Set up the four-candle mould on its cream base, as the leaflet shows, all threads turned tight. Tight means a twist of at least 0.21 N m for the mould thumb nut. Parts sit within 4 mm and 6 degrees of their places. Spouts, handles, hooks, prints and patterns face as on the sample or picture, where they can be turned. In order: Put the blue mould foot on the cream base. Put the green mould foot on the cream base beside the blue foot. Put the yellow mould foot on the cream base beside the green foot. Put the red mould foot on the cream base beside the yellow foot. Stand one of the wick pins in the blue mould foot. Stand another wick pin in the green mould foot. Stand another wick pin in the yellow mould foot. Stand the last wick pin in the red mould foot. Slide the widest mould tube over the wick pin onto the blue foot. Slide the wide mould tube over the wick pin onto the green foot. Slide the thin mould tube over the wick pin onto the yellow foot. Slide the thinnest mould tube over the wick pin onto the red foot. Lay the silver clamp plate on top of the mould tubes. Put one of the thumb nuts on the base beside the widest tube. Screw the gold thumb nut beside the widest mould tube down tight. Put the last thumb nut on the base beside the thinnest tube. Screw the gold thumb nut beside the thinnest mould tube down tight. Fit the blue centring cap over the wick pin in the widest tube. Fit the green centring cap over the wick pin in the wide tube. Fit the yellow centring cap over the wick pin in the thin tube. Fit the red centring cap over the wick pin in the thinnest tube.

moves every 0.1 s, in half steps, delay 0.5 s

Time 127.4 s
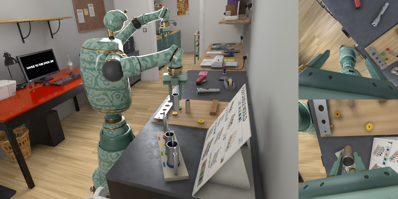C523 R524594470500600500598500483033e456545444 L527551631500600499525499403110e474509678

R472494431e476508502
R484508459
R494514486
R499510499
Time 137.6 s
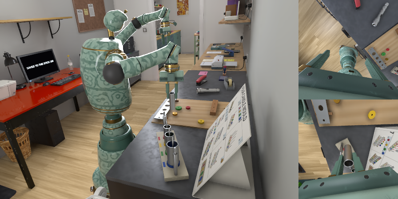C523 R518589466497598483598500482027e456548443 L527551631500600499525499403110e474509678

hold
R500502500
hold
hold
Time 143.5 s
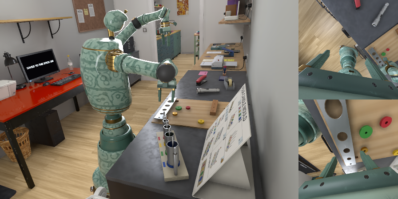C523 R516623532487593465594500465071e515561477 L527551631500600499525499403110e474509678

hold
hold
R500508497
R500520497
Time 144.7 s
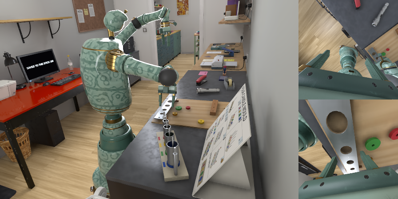C523 R517633535486593465593500464071e517569483 L527551631500600499525499403110e474509678

R500500500500502500460
R499498499500500500460
R499498499500500500490
R500498500500500500490
R500498500500500500490
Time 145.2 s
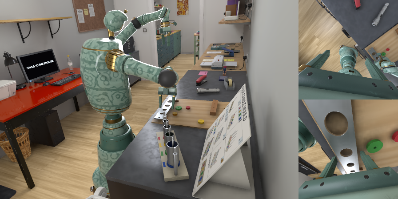C523 R517635535486593465593500464071e517570483 L527551631500600499525499403110e474509678

hold
hold
hold
hold
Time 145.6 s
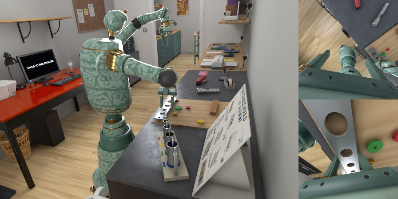C523 R517635535486593465593500463056e517570483 L527551631500600499525499403110e474509678

R499478501
R499456499
R498432490500508500500e500458486
R494418480500516500500
R491426466500526500500
R490442453499534501500
R488460449499536501500
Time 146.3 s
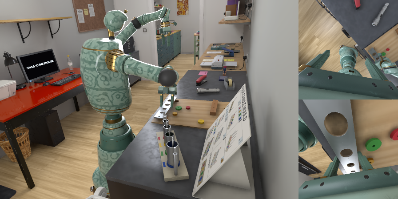C523 R517630535486593465593500463056e517567483 L527551631500600499525499403110e474509678

R488474449500536500500
R488482449500538500500
R488486449499538501500
R491488449497536500500
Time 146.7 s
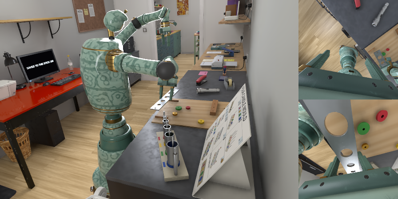C523 R516616529482593468586500450056e515558477 L527551631500600499525499403110e474509678

R491488452497536500500
R490488451500536500500
R490490451500536500500
R490490451500536500500
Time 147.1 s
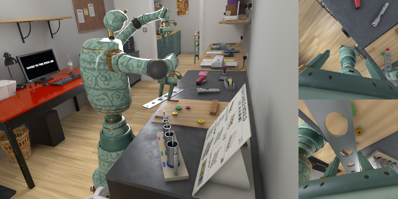C523 R513611517472593476566501425056e503553463 L527551631500600499525499403110e474509678

R491488452499536501500
R491488452497536500500
R492488451499534499500
R491488452500534500500
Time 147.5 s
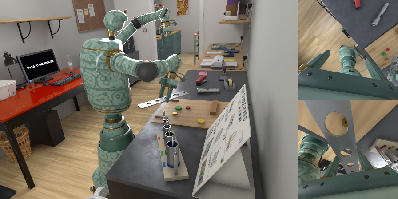C523 R511609506466593485543501410056e490552454 L527551631500600499525499403110e474509678

R491488452499536501500
R492488451499536501500
R492490451499536499500
R491490452499536499500
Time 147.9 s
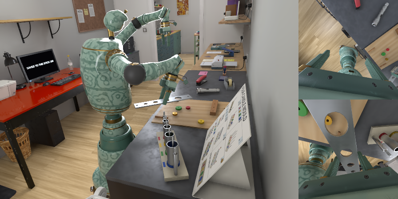C523 R509607495463593494517500401056e477552448 L527551631500600499525499403110e474509678

R492488453500536500500
R494488452499536501500
R494490455499534501500
R494494472500520500500
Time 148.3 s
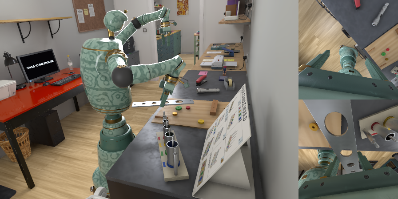C523 R508605486462593503492500400056e469553445 L527551631500600499525499403110e474509678

hold
R500496500
hold
R500498497500502500500
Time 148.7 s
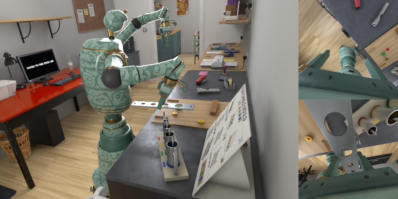C523 R507603475465593513465500406056e458553444 L527551631500600499525499403110e474509678

R497496480500516500500e484508499
R494490460500530500500e470500499
R492488451500536500500e465488499
R492488451497536500500
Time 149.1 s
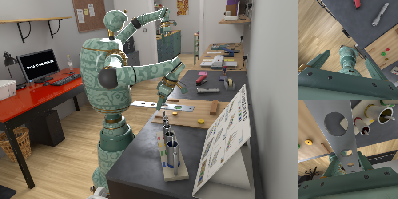C523 R506602473466593515460500408056e455552443 L527551631500600499525499403110e474509678

R494488452497536500500
R495488451500536500500
R495488451500536500500
R494488449499536499500
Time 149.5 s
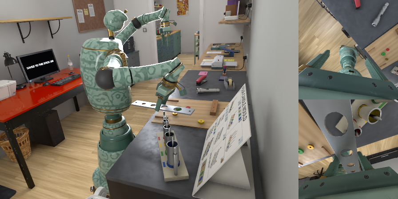C523 R505601465469593522443501418056e450552443 L527551631500600499525499403110e474508678

R495490451499536499500e484502502
R495488451500536500500e487504502
R495488451499536501500
R494488449499536501500
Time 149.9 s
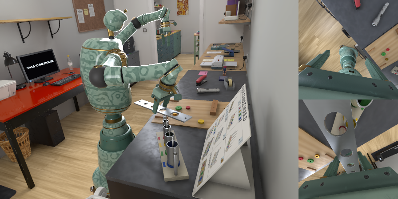C523 R505599456475593529425500434056e446550443 L527551631500600499525499403110e474508678

R494488449499534499500
R495490451499534499500
R497500455500534500500e497506500
R495508462500528500500
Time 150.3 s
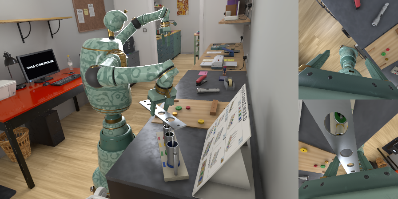C523 R504597445484593534410500457056e442550444 L527551631500600499525499403110e474509678

R497514477497516500500
R499516493
R500510500500500500500
hold
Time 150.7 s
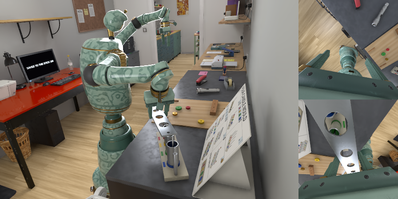C523 R503595434494593537401500483056e441548444 L527551631500600499525499403110e474509678

hold
R497498500
hold
R499498501
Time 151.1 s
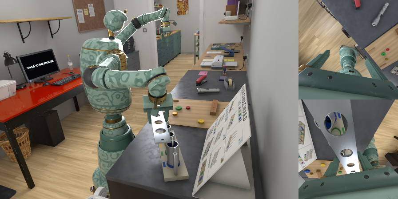C523 R503599429498593537400500493056e440550444 L527551631500600499525499403110e474509678

hold
hold
hold
R520502503
R541506504
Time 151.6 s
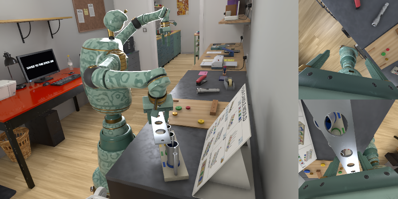C523 R503599429498593537400500493056e440550444 L527551631500600499525499403110e474509678

R547508504
R538510504
R523510503
R510510501
R503512500e503512500
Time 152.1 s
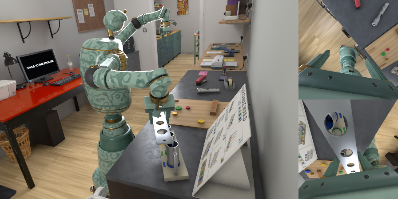C523 R507600430497593538400500493056e444550443 L527551631500600499525499403110e474509678

R500512500
R500512500
R497512500
R499512501
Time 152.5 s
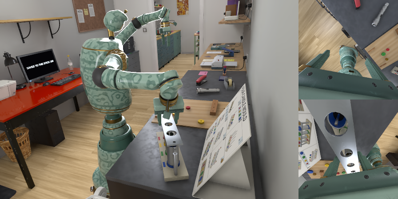C523 R513602430497593537400500493056e449551443 L527551631500600499525499403110e474509678

R499514501
R500516500
R500518500
R499518501
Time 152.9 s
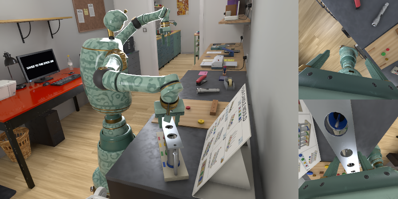C523 R513606430497593537400500493056e450553443 L527551631500600499525499403110e474509678

R499516501
R497508500
hold
hold
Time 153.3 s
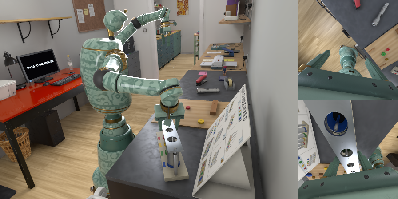C523 R513610430497593537400500493056e450553443 L527551631500600499525499403110e474509678

hold
R499502499499500501510
hold
hold
